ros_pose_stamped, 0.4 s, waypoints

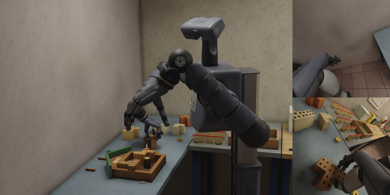R 283 -379 61, 0 0 -100, -98 -20 0, 29, tips 15 22 125, 24 67 126, 6 66 126, -10 40 66, -21 39 59. L 354 495 427, 0 0 -100, -100 0 0, 96, tips 15 12 123, 21 -106 124, 4 -106 125, -13 -107 122, -28 -104 102. Base. Camera 410 1639 797, -5 -97 -24, -100 6 -4
right_pose: {position: {x: 0.2828, y: -0.3790, z: 0.0609}, orientation: {x: -0.776, y: 0.631, z: 0.000, w: 0.000}}
right_gripper: {position: 0.0291}
right_thumb: {thumb_x: 0.0151, thumb_y: 0.0221, thumb_z: 0.1246}
right_index: {index_x: 0.0237, index_y: 0.0666, index_z: 0.1257}
right_middle: {middle_x: 0.0063, middle_y: 0.0659, middle_z: 0.1257}
right_ring: {ring_x: -0.0098, ring_y: 0.0398, ring_z: 0.0658}
right_little: {little_x: -0.0211, little_y: 0.0392, little_z: 0.0592}
left_pose: {position: {x: 0.3539, y: 0.4950, z: 0.4272}, orientation: {x: -0.707, y: 0.708, z: 0.000, w: 0.000}}
left_gripper: {position: 0.0960}
left_thumb: {thumb_x: 0.0150, thumb_y: 0.0120, thumb_z: 0.1231}
left_index: {index_x: 0.0211, index_y: -0.1057, index_z: 0.1242}
left_middle: {middle_x: 0.0040, middle_y: -0.1062, middle_z: 0.1253}
left_ring: {ring_x: -0.0126, ring_y: -0.1069, ring_z: 0.1215}
left_little: {little_x: -0.0282, little_y: -0.1044, little_z: 0.1022}
base: {forward: 0.0000, left: 0.0000, turn_left: 0.000}

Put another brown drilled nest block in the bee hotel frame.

right_pose: {position: {x: 0.2835, y: -0.3791, z: 0.0602}, orientation: {x: -0.776, y: 0.631, z: 0.000, w: 0.001}}
right_gripper: {position: 0.0116}
right_thumb: {thumb_x: 0.0167, thumb_y: 0.0415, thumb_z: 0.1198}
right_index: {index_x: 0.0224, index_y: 0.0573, index_z: 0.1230}
right_middle: {middle_x: 0.0059, middle_y: 0.0566, middle_z: 0.1220}
right_ring: {ring_x: -0.0098, ring_y: 0.0403, ring_z: 0.0633}
right_little: {little_x: -0.0211, little_y: 0.0391, little_z: 0.0572}
left_pose: {position: {x: 0.3538, y: 0.4951, z: 0.4272}, orientation: {x: -0.707, y: 0.708, z: 0.000, w: 0.000}}
